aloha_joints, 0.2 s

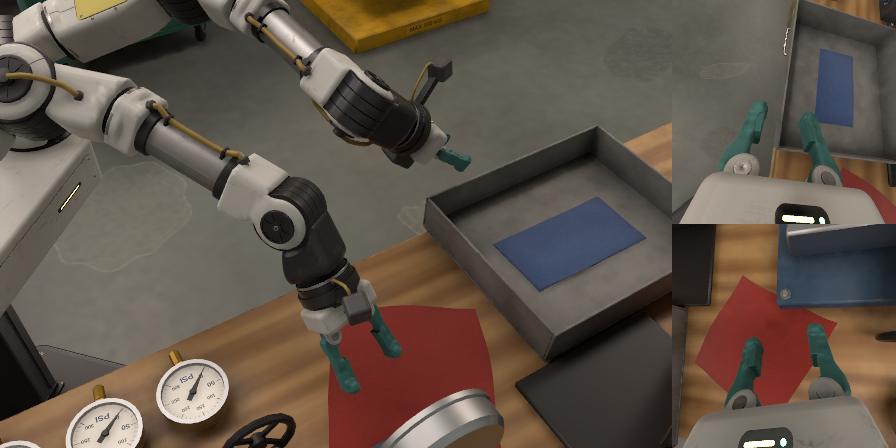R joints -57 65 -66 78 -141 -37 33, 638 -79 82, 55 -33 -77, -52 -85 0, 50. L joints 35 68 73 75 67 -74 88, 671 247 130, 54 51 -67, 67 -74 -2, 36. Torso joints 634. Camera 710 -485 757, -18 65 -73, 96 26 0
[0.608, 1.178, 1.266, 1.303, 1.175, -1.292, 1.530, 0.51, -0.996, 1.139, -1.147, 1.368, -2.466, -0.649, 0.574, 0.69, 0.634]

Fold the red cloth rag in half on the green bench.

[0.564, 1.227, 1.229, 1.242, 1.149, -1.284, 1.571, 0.51, -0.995, 1.152, -1.143, 1.366, -2.461, -0.642, 0.583, 0.69, 0.634]
